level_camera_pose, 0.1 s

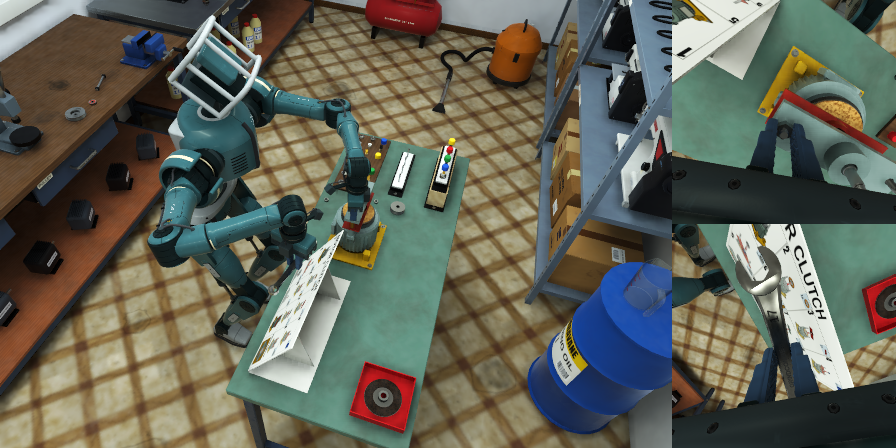R -68 1049 762, 0 100 0, 86 0 -50, 17. L 105 1153 1036, 0 100 1, 2 -1 100, 16. Base. Camera 2150, 3 76 65, 100 -4 0
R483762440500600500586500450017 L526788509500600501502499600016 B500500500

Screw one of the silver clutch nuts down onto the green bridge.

R483762440500600500586500450000 L526788509500600501502499600027
